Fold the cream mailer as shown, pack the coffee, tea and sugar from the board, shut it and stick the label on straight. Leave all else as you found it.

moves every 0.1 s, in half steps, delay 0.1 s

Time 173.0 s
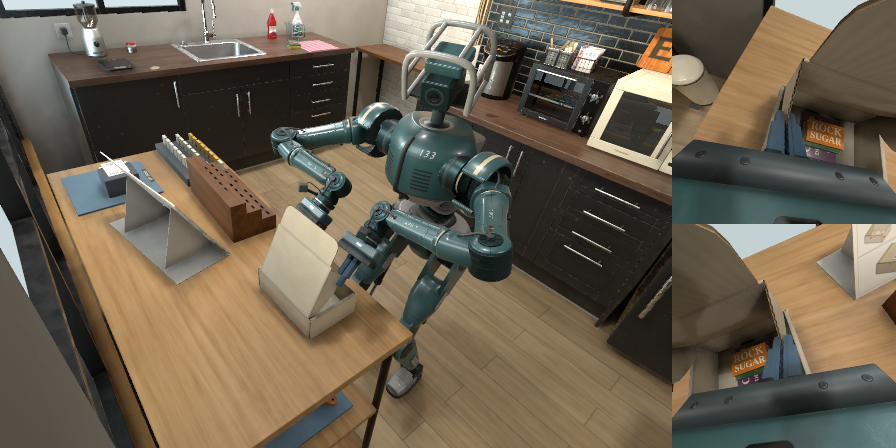C537 R483689475436562454445506583002e472650559 L518688434444564448430497571002e594634406

R508532515486496526500 L512530508476502521500
R506530513487496525500 L510530505478500520500e475532508
R506524510490498522500 L507524505482500516500e478528509
R504518507493498517520 L505520503487500512500e484526509
R503510503497500508500 L503510500494498505500
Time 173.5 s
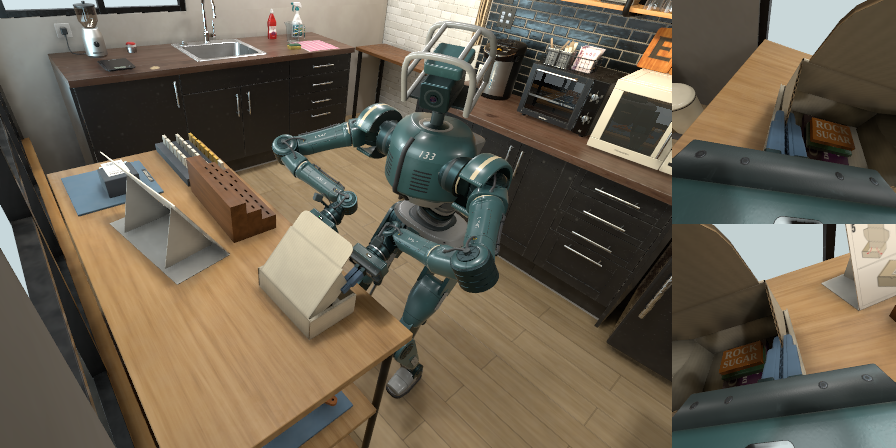C537 R485696478427537443440503580002e473658560 L520696436432540439432496573002e589645408

hold
L500502500499498499500
R503498503
R520496520503500500500
R535492536510498502500
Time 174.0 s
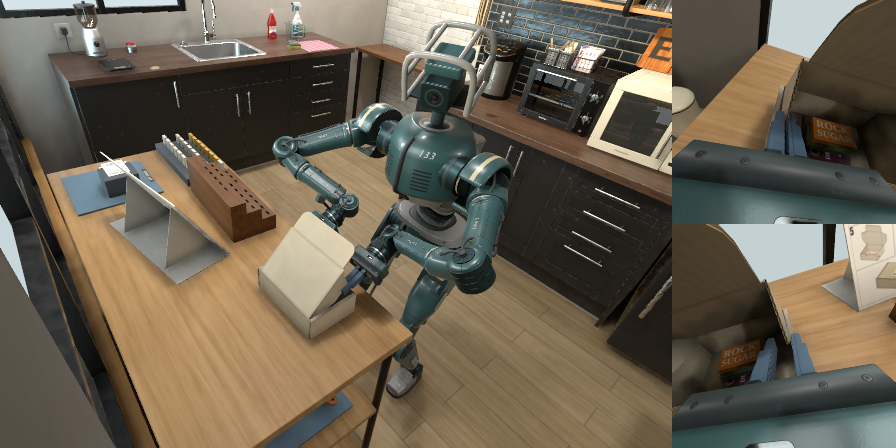C537 R486697479426535443440503580022e474659560 L521697437431538438432496573002e588646409

R520464544536494508500e490464498
R496434544563490514500e482420497
R485416543578486519500e485398495
R480412541582484521500e489394496
R477410534582480521500e497384503
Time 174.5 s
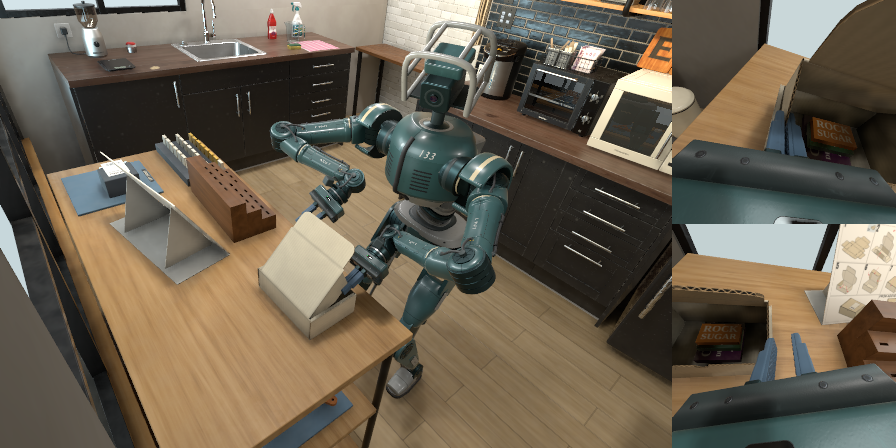C537 R488682491425551458436459565022e471646560 L521697437431538438432496573002e588647409

R476410524578472519540e512354511
R475410498567458518540e524350533
R473410473556442515540e525392553
R477422450545432508500e513450560
R484432434537430502500e506480543
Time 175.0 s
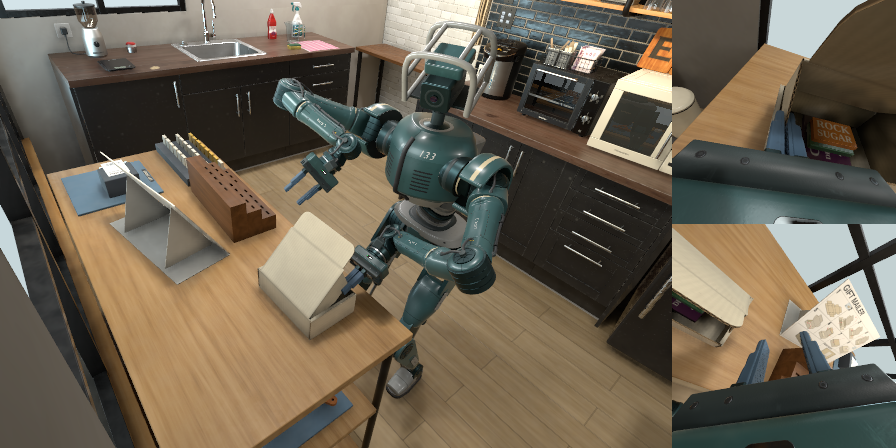C537 R482658491430562465434425500049e474612566 L521697437431538438432496573002e588647409

R510456424530444495500
R535480419528460489500
R554506420524476484500 L500502497
R561520424519490483500
R564524427519496483500e529492397
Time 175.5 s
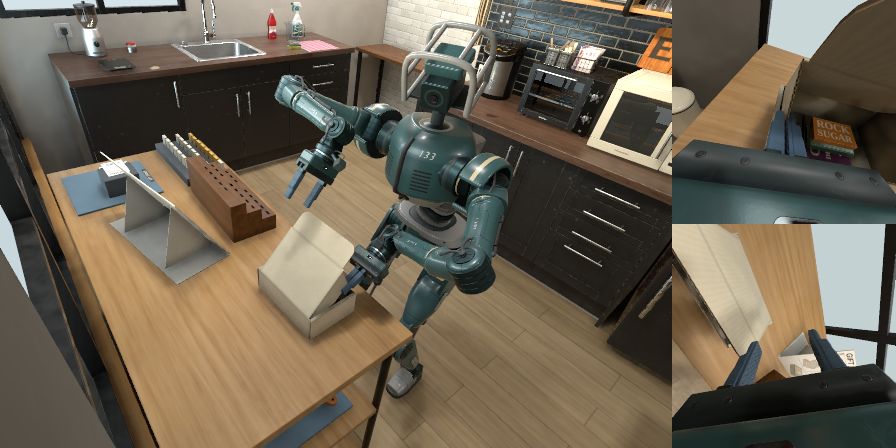C537 R490651470452578460436438455066e477607560 L521697437432538438432497573002e588647409

R564524427519496483500
R567524428519496483500
R562522432518496484500
R539514457510498491500
R512504487502500496500
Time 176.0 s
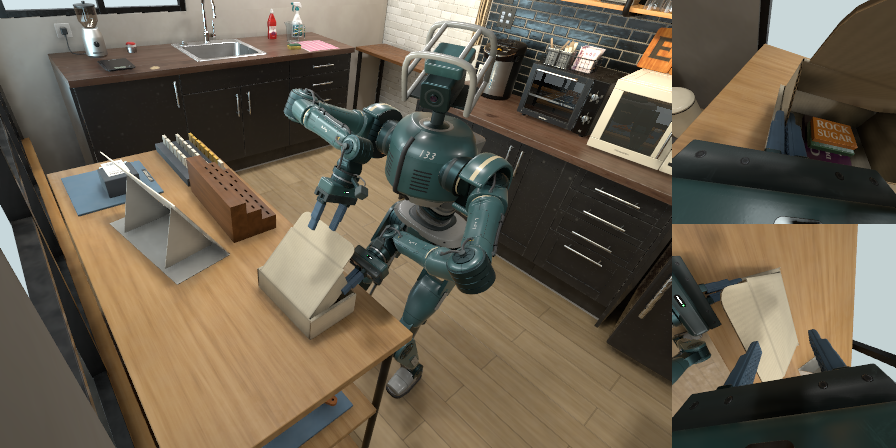C537 R507657451466590474430457443066e487608532 L521697437431538438432497573002e588647409

hold
hold
R496520501500494500500
R496538504500490500500
R504538510
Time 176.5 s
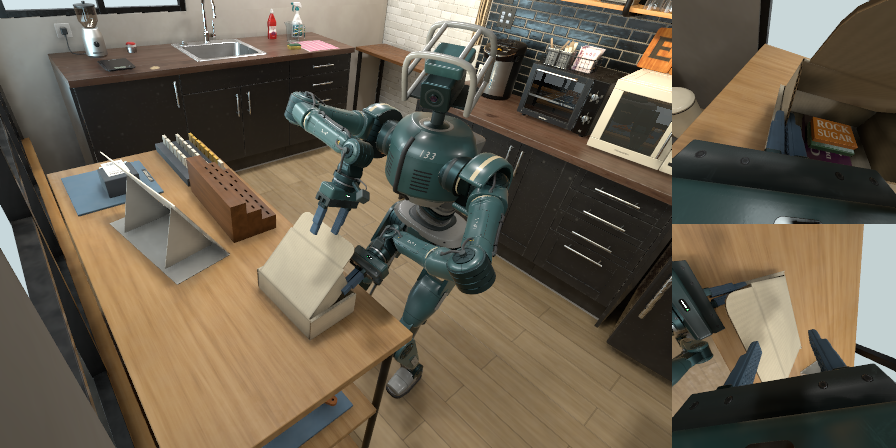C537 R507660451468591473431458441066e487610531 L521697437432538438432497573002e588647409

R512526513
R515526514e499502501
R516532515
R513538512
R511544509
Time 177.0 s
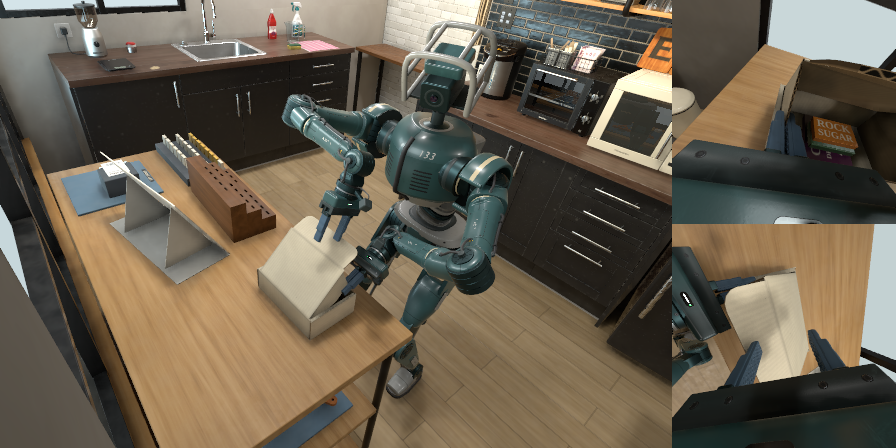C537 R509668454468590472432457441065e485612532 L521697437431537437432497573002e588647409

R505546506
R500548500
R495546494
R489544491
R487538488507500493500
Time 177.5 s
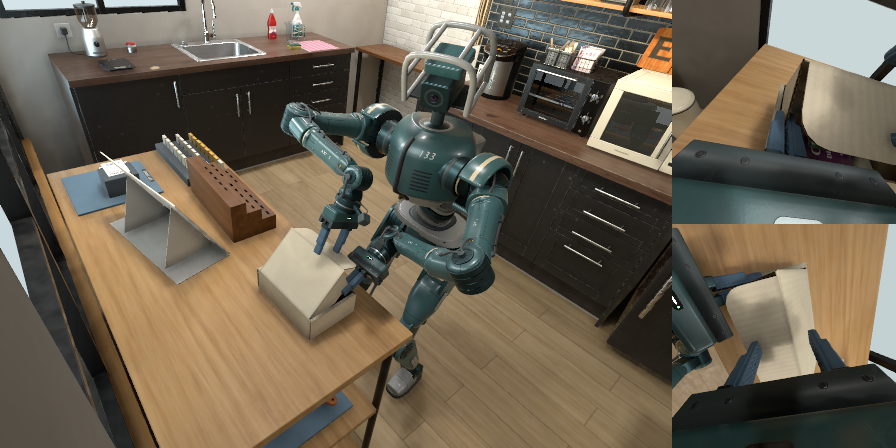C537 R509679454468591472432458441066e484618530 L521697437431537437432497573002e588647409

R482534486514500485500
R482528486517500480500
R488520489518500478500
R499510499514500485500
R508498506506500492500e503494497 L500498503501502501520
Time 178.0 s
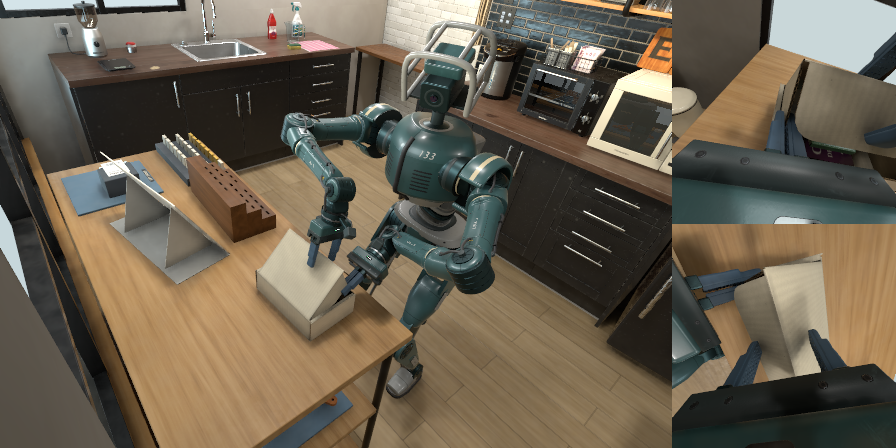C537 R506685451483598485427478436066e484625527 L521697436432538437431498572002e588647409

R511488509508500491500
R508486509514500485500 L504498504
R504492504511500488500 L522494518
L541490528499496499500
L557496498488486492500e494510502
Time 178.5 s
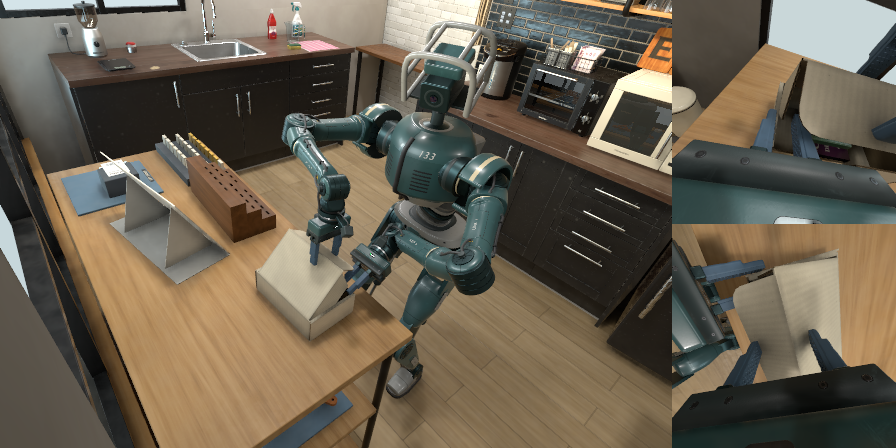C537 R508683453493600494425491434067e485624526 L524696439432538437431497573022e588647409

L561508454477480483478e506498498
L541514423479490476500e539472481
L512516411488508468500e581462471
L478516415499528463500e617458466
L453514426511546464500e629462477
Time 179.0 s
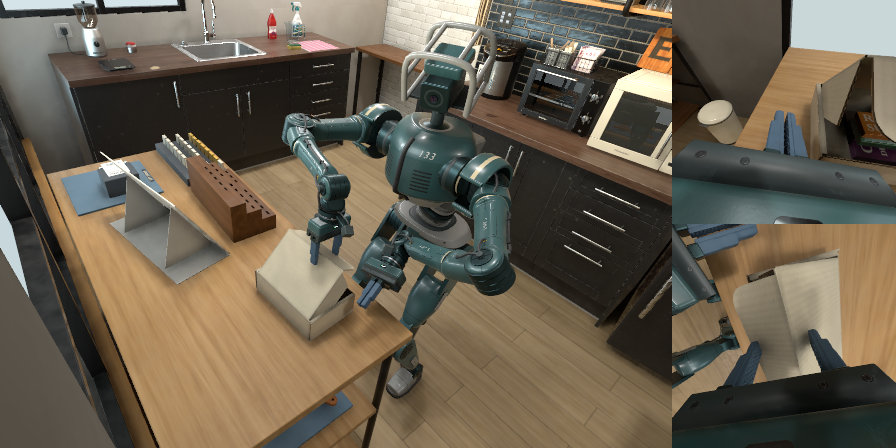C537 R508683453493600494425490434066e485625526 L533699423442541430432522569000e596644405

L442508431515554465500e613464488
L440506438516556464500
L440500454515554465500e523452501
L441492470512550468500e487452503
L443488481510544472500e456448507
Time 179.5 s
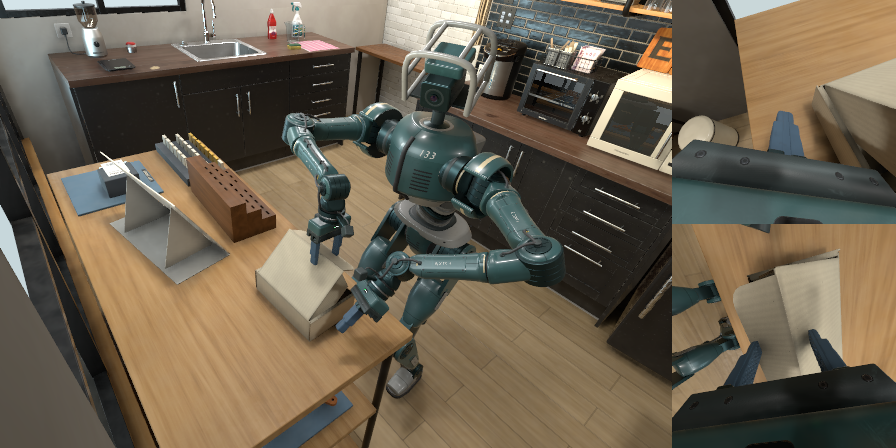C537 R509683453493600494425491434066e485624526 L518700407435568467481527594000e618632402

L445484490509542474500e447452510
L451484496507540475500e444476509
L447488504506542473500e439496509
L440492516507546472500e423524509
L432498531510552472500e405540517
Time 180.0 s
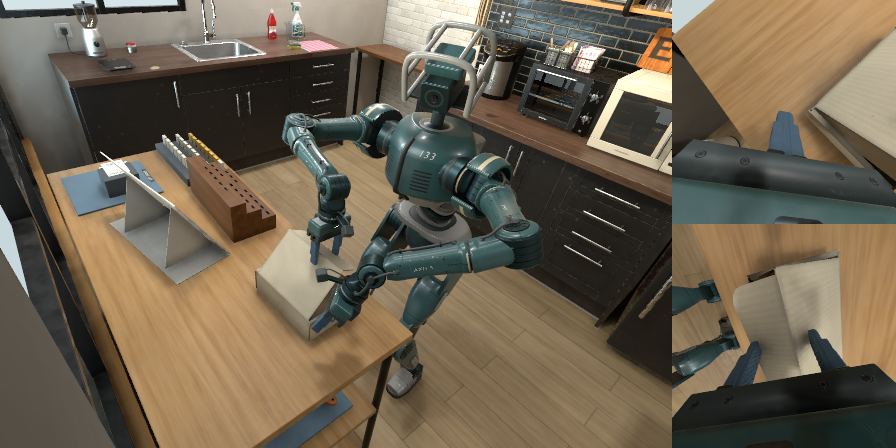C537 R509682453493600494425490434066e485624526 L502696405447585495525521595000e605624405

L429510552512554474500
R500502500 L425516569511554477500
L432520568510548478500
L439524564510542481500
L463534549506530489500
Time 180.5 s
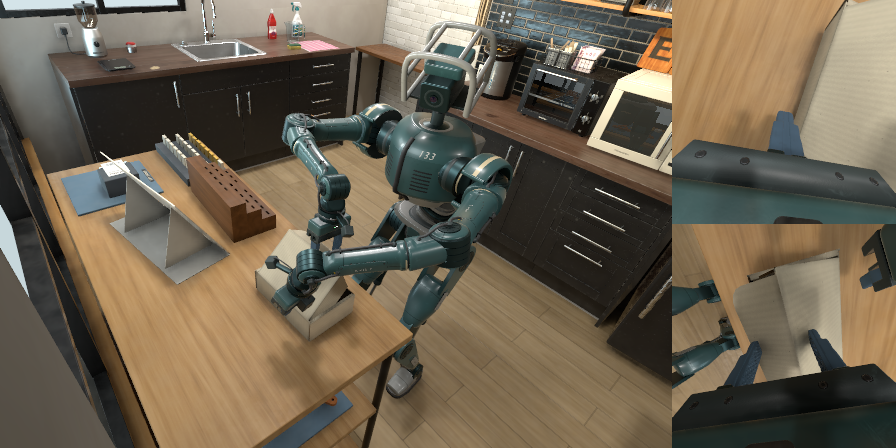C537 R508683453493600494425490434066e485625526 L483699421473593524568501573000e575635415

L491548532503514495500
L513542521499504499500e504512496
L524524521e524490479
L522506515e524486479
hold
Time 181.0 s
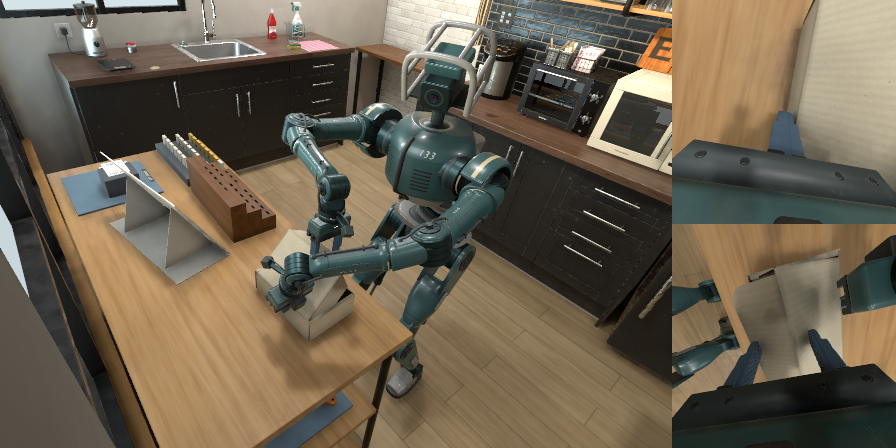C537 R509683453493600494425490434066e485624526 L484708429480594528576497565000e567640421

L504502502501500499500
hold
hold
R493508495495498507500
R489520491488496513500
R485526489489498512500
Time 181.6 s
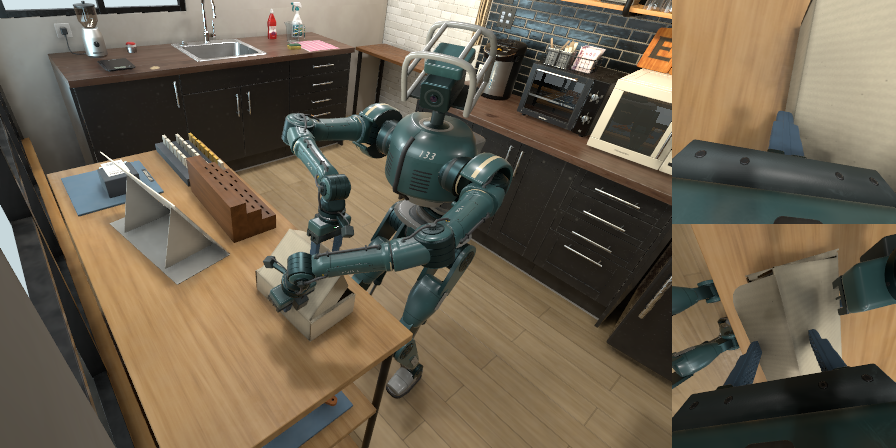C537 R508683453491599492426488434066e485625526 L484708429479594528575497566000e568640420

R484528488
R485526489503500497500
R489524491507498493500
R492522494503500497500
R497526500495500507500
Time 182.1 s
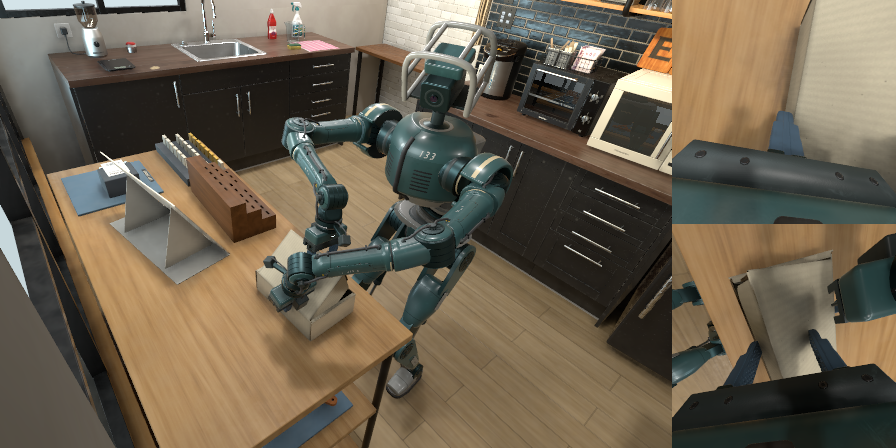C537 R505689450489599490427486433067e485628525 L484708429479594528575497566000e568640420

R503528503488500513500
R504530504486500515497
R504530504488500513509
R505528506489500512500
R505522506e500500500
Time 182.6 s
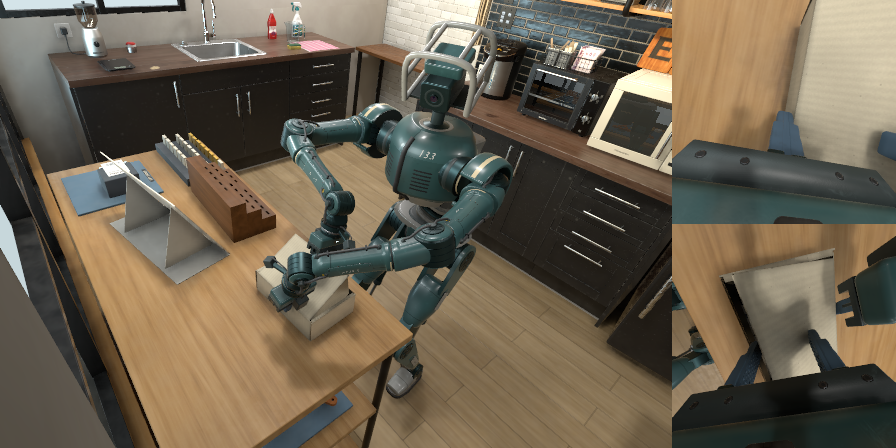C537 R506695451479596481429471435067e484629527 L484708429479594528575497566000e568640420

R505518506
R504512504
hold
R503506503 L500502500
hold
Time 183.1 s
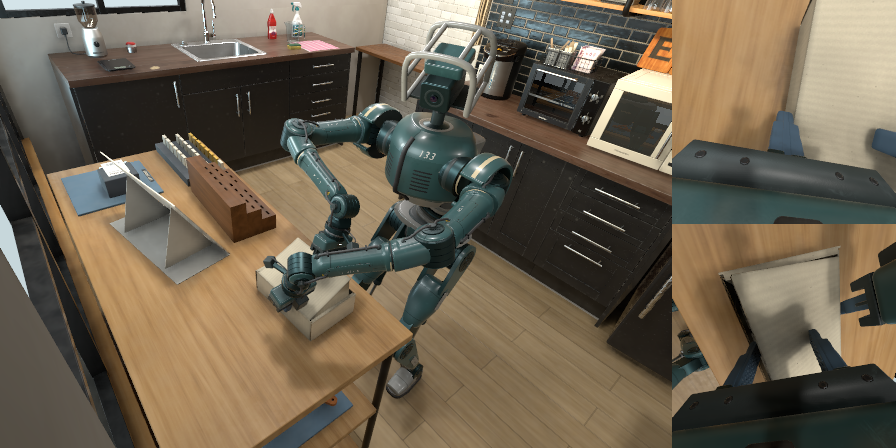C537 R506698451475594478431467436067e484629527 L484708429480594528575497566000e568640420

R503506503503500497533
R507504507506500492500
R511498509511500488500
R513494512514500485500
R516492512514500485500
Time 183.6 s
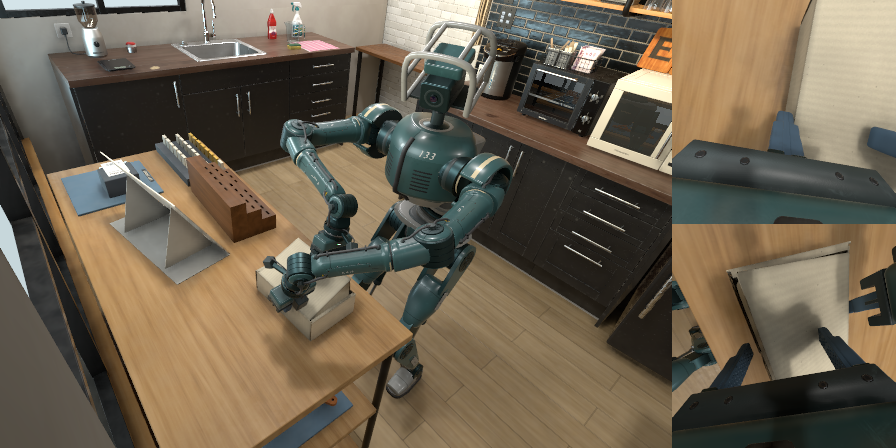C537 R508698453481597483429475434096e484630527 L484708429480594528575496566000e568640420

R512504511509500489500
R511518509
R508530506
R507536507
R504536504
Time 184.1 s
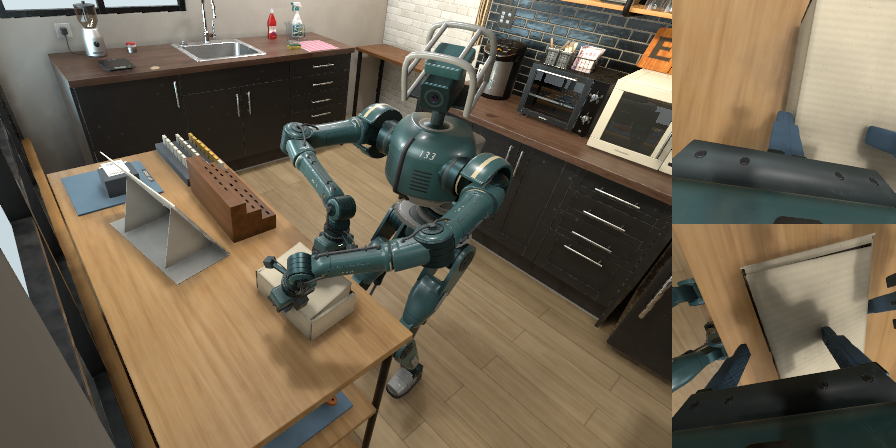C537 R511702455487598488428482433100e483632527 L484708430480594528576496565000e568640420

R503534503
R503524503
hold
hold
R503474503e501480499 L495478494
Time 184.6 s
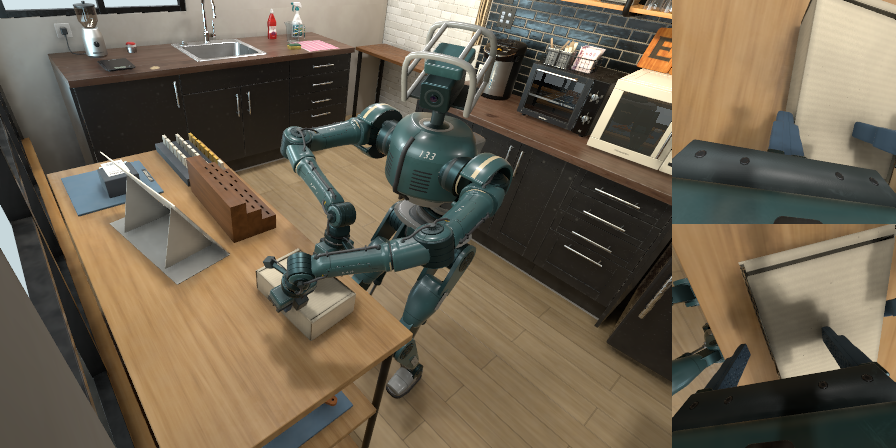C537 R511706456487598487428482433101e483635527 L484708429480594528576496565000e568640420

R501444510501502499460 L492454488500498500500
R485436532499510499460 L498442486497496500500
R468450558499516499460 L508446488495498497500
R454466578497522497460 L526446493489500496500
R445480594496528496460e460482602 L543446497485502495500
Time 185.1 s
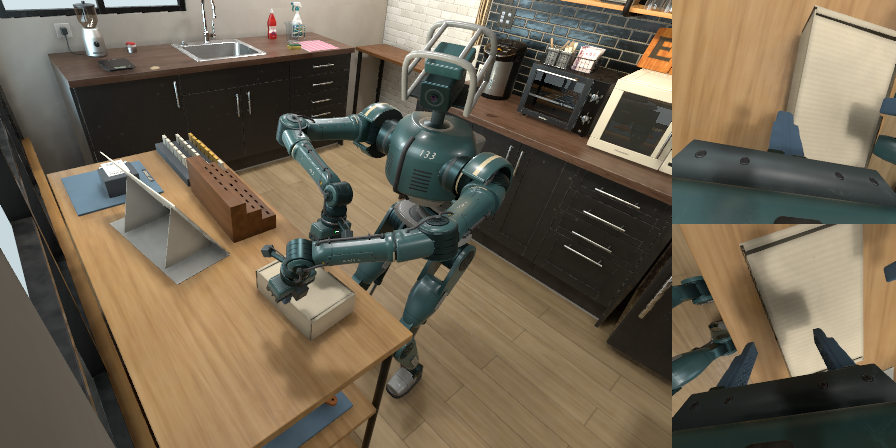C537 R507694465487598488422482440074e480628534 L485696427481595525575498567000e569634419

R440488601497530497460 L552448499485502495500
R440488601497530497500 L554452500483502493500e542446484
R440488601497530497500 L555452499483502493500e538446488
R440490601497530497500 L552454502483502493500e536452492
R439490600497530497500 L533472501
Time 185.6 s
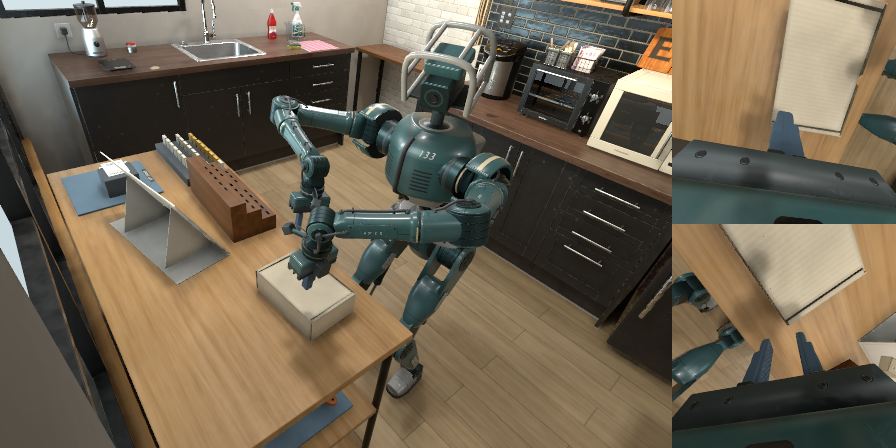C537 R491690492487598487408483465030e471625565 L499682427485598510576504565000e580620414

R439488600495530497500
R439490600495532497500
R442490600493534498500
R443490601490538498500
R443490601485544498500
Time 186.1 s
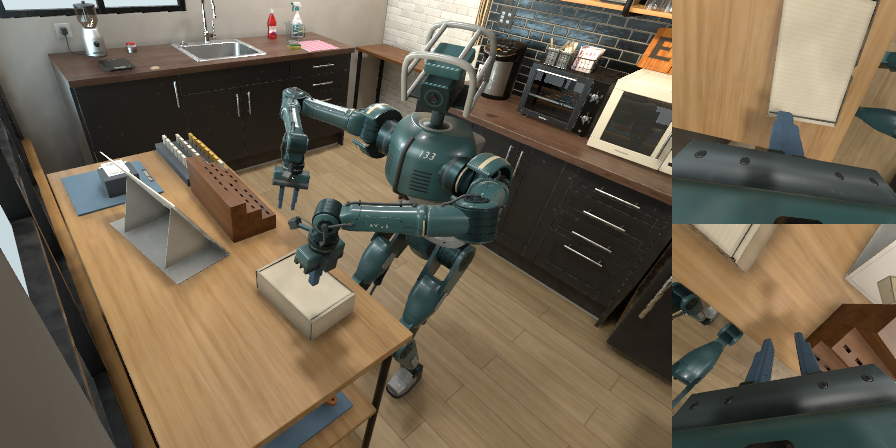C537 R475687520485598485401485496030e476629600 L502680427487599508576505565000e583617414

R444490600482550497500
R449492599478552496500
R453492603472554493500
R460490605469554490500e610542585
R468490609468552485500e610544570
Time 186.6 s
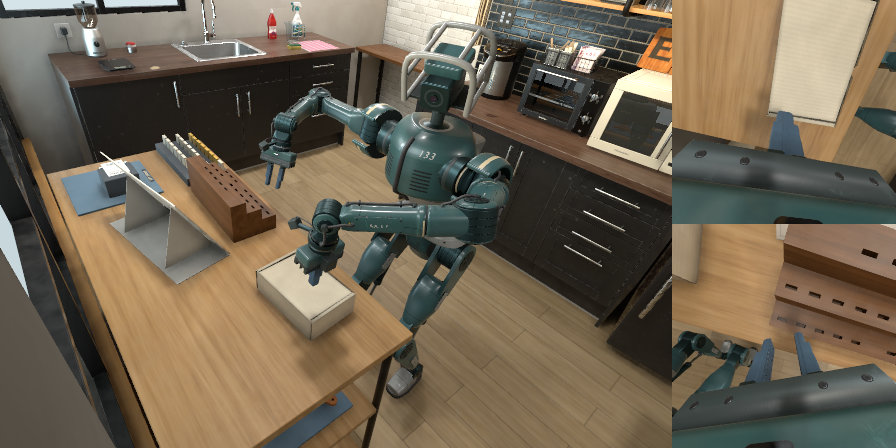C537 R461685548480594471411495545030e498638631 L502680427487599508576505565000e583617413

R474490609466548482500
R479492609464544481500
R483492611462544478500
R485490610460544476500e583540518
R485490612460544476500e569540508
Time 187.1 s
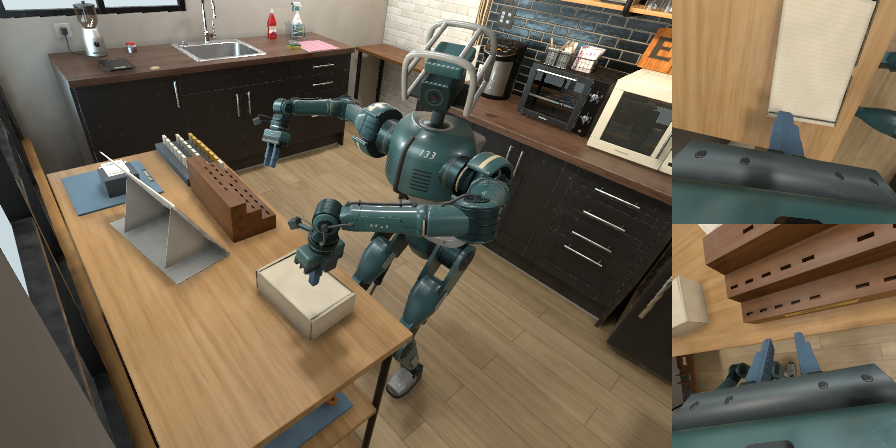C537 R455682578480583448441532574030e527649645 L502680427487599508576505565000e583617413

R486490611460542476500e554532503
R488490610460542476500e540524500
R486490608462544478500e528518499
R485490610462544478500e517514498
R486490611460544476500
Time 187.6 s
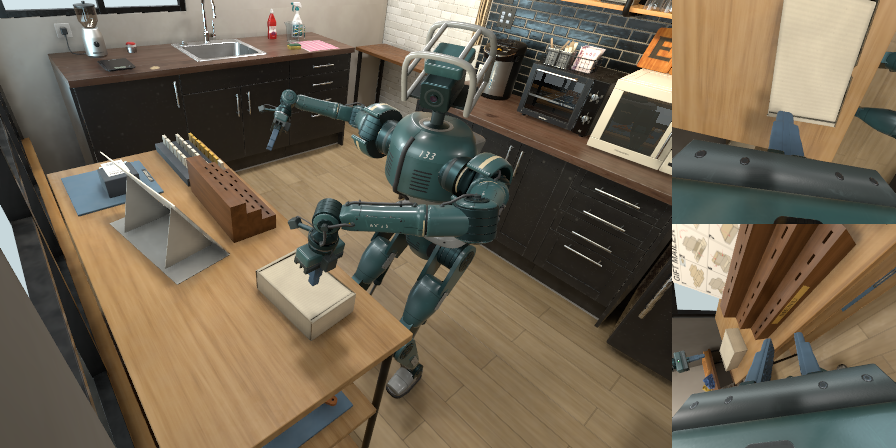C537 R451679609470564429483569570030e541657646 L502680427487599508576505565000e583617414

R486490611458544476500
R486490611460542476500
R487492605463540479500
R492494563477526486500
R496498520
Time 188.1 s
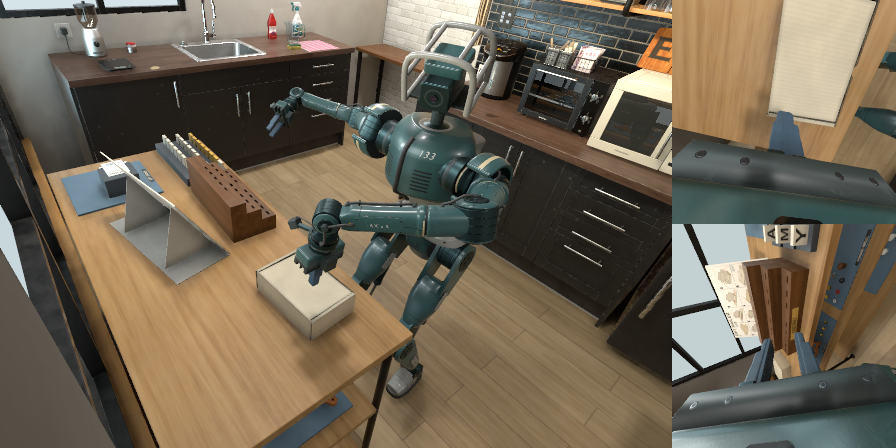C537 R448677638453544423522590538030e540658645 L502680427487599508576505565000e583617414

R497500500
hold
hold
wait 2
L499498501
hold
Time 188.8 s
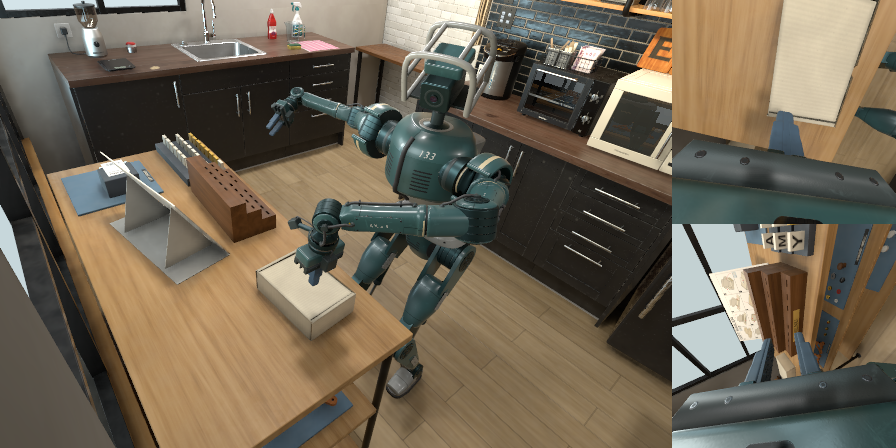C537 R447677639453544424523590537030e539658645 L502680427487599508576505565000e583617414

hold
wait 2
B499498501
B498497503
B497495504
B496493505
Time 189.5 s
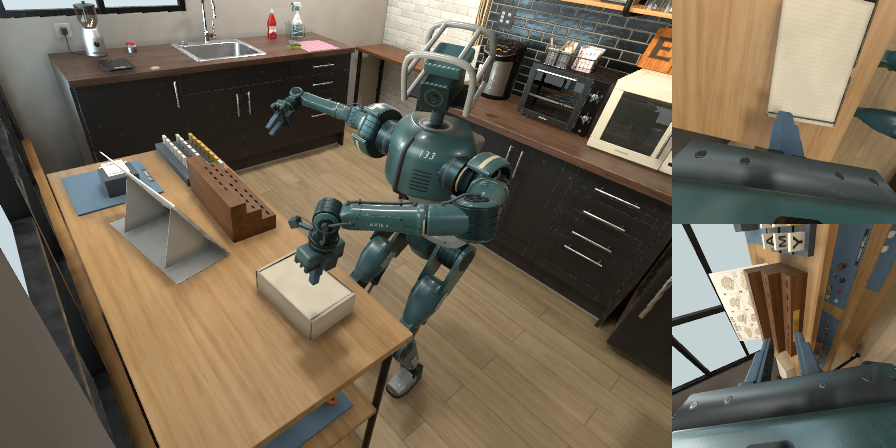C537 R447677639453544423523590538030e539658646 L502679428487599508575505565000e583617414

B495492506
B494491507
B493489509
B492487510
B491485511
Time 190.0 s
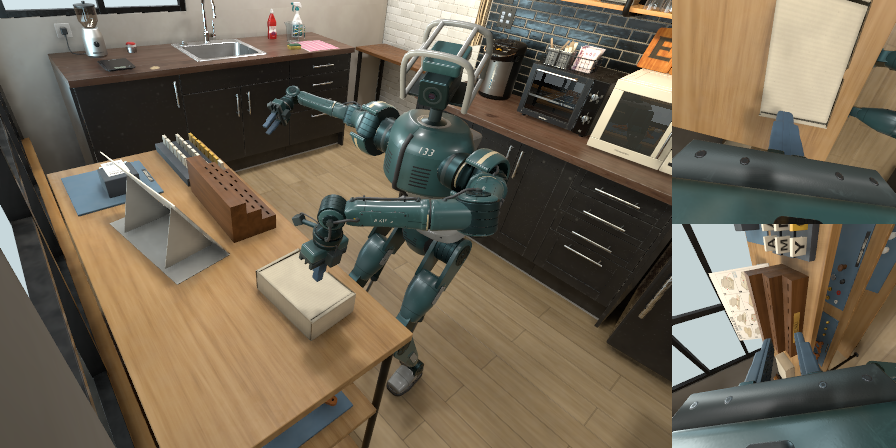C537 R443677641455544422522590538030e536658650 L504679431486599507574505567000e586617420

B490484512
B489483514
B488481515
B488480516
B487478517
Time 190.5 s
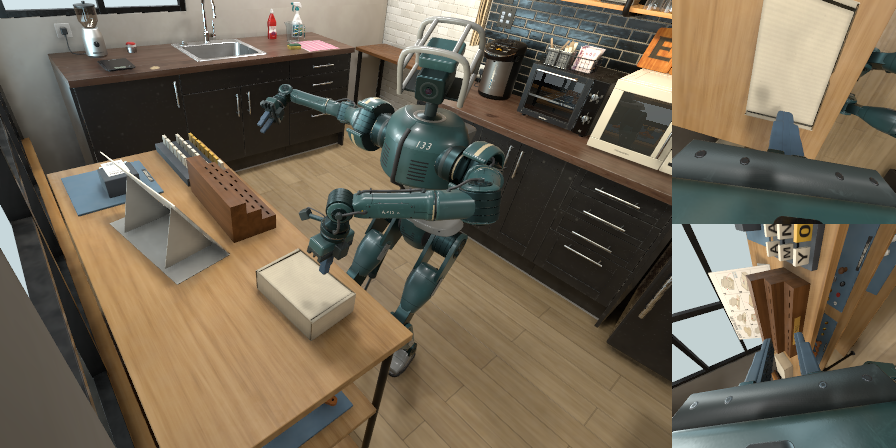C537 R436677644459544420520590539030e529658658 L509679438486599507570505571000e590617430

B486477518
B485475519
B484474520
B483473521
B482471522
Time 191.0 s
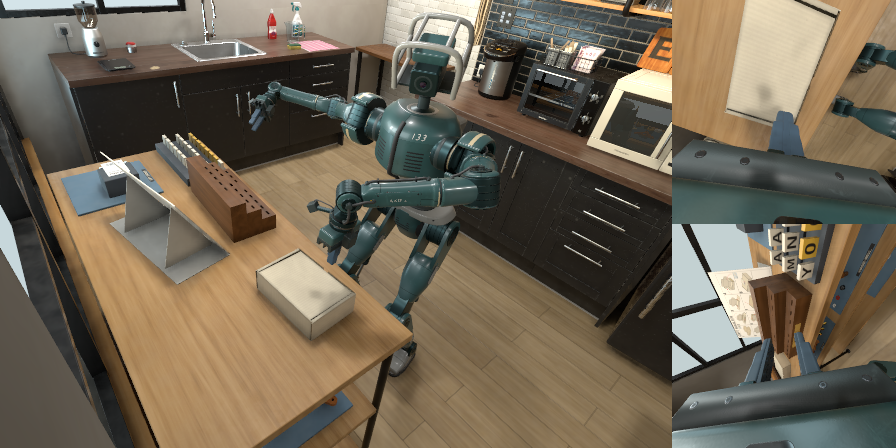C537 R427677648465544417517590541030e518658668 L513679448486599506565505576000e595617445

B482470523
B481469524
B481469524
B481468525
B480466526
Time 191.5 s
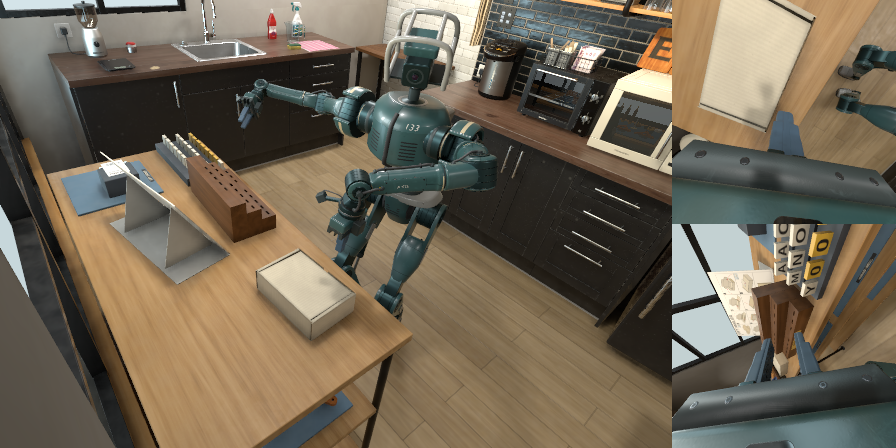C537 R415677652473544414513590542030e504658680 L519679460485599504558505582000e601617465

B479465527
B478464528
B478463528
B478463528
B477462529
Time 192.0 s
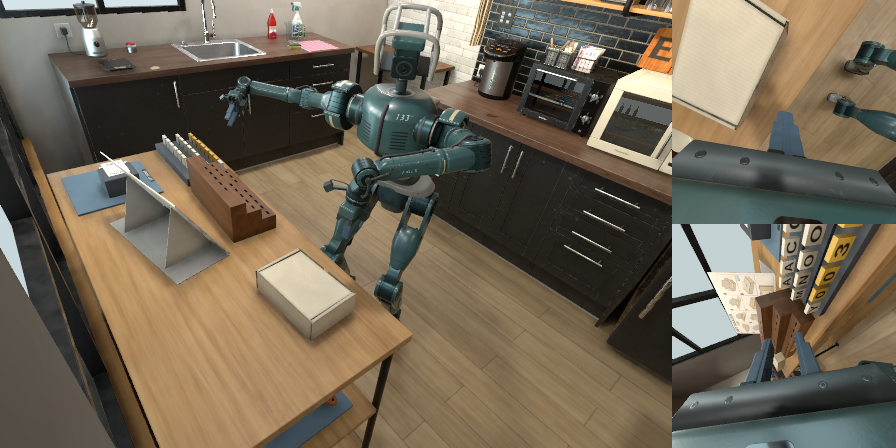C537 R400677656482544412509590543030e486658692 L524679476485599503549505587000e604617489

B477461530
B477461530
L500502500 B476461530
B476460531
B476460531
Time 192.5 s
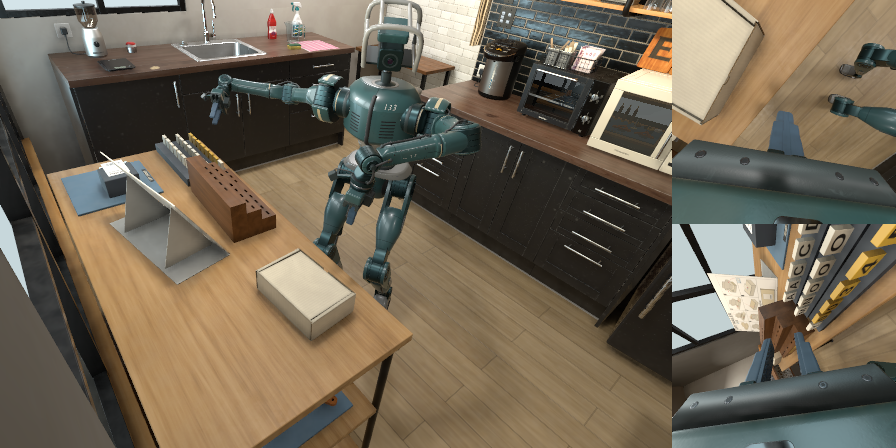C537 R383677657492544411504590544030e464658704 L527680493485599501538505592000e606617515

B476459531
B476459532
B475458532
B475458532
B475459532
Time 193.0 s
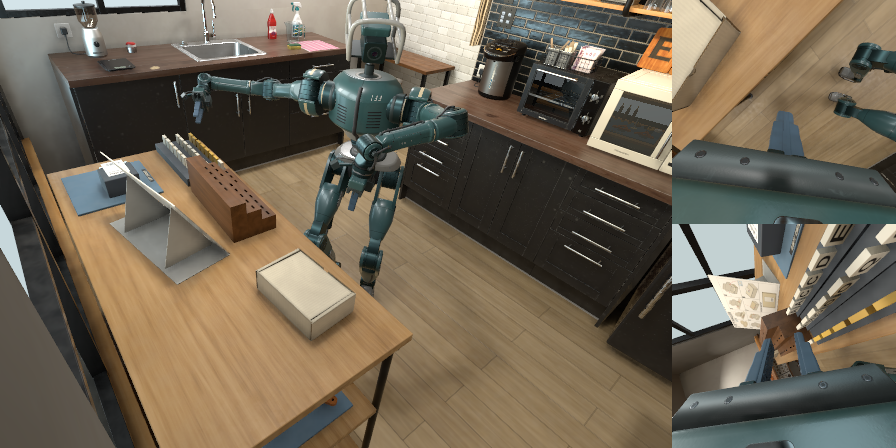C537 R366677657503544410499590544030e441658713 L528680512485599499527505596000e604617543

B475459532
B476459532
B476459532
B476459531
B476460530
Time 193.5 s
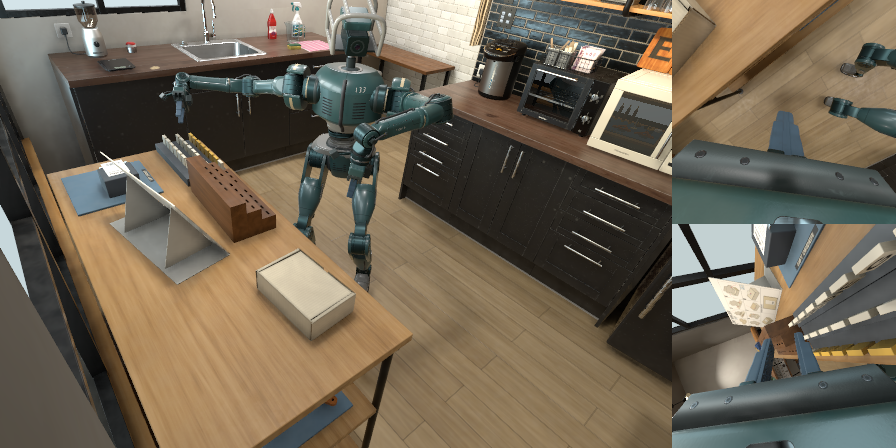C537 R348677654514544411493590544030e416658719 L528680530485599497515505599000e599617571

B476459531
B476461530
B476460531
B477461530
B478462529
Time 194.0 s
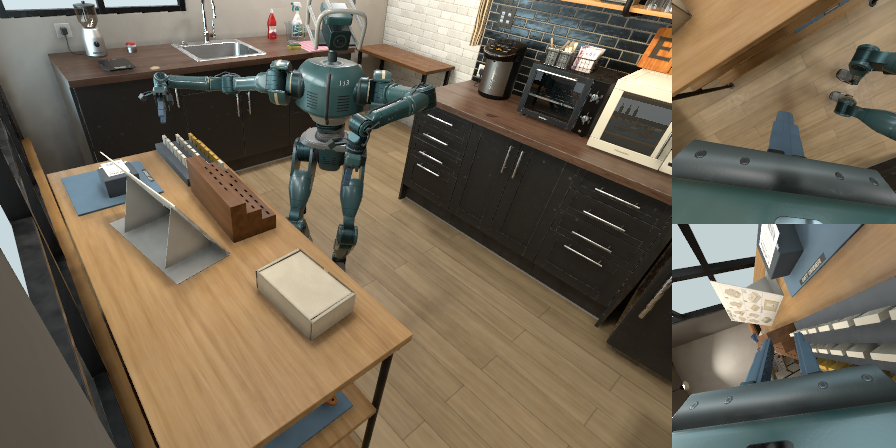C537 R332677650525544414488590542030e391658723 L525679548485599495503505600000e590617596

B477463529
B478464528
B479465527
B479465527
B479465527
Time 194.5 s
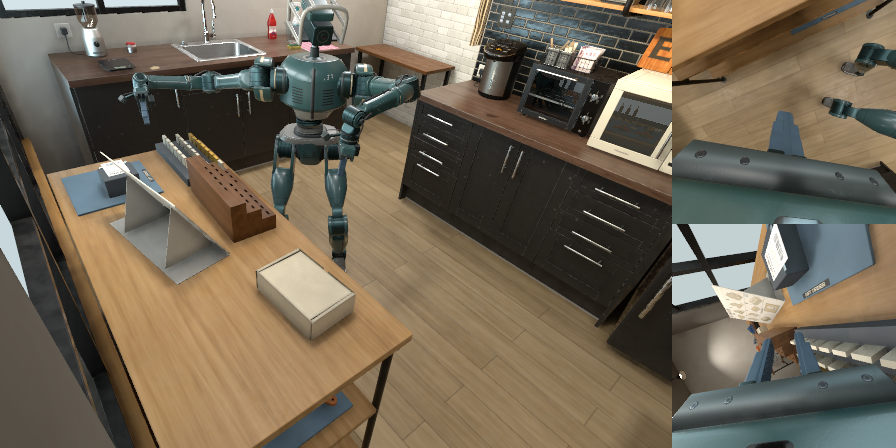C537 R317677645534544417484590541030e368658723 L520680564486599494492505600000e580617619

B480466526
B481468524
B482470523
B482470523
B482471523
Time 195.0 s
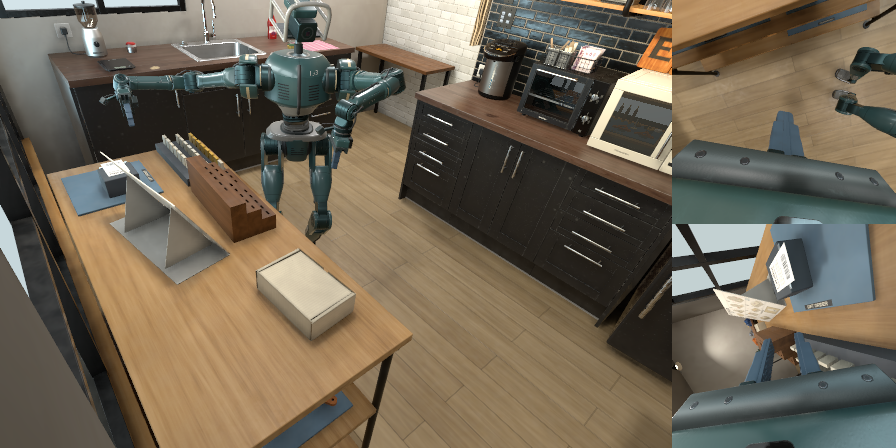C537 R305677638542544420480590539030e348658721 L514680577487599493483505598000e569617638

B483473521
B484474520
B485476519
B486476519
B486478517
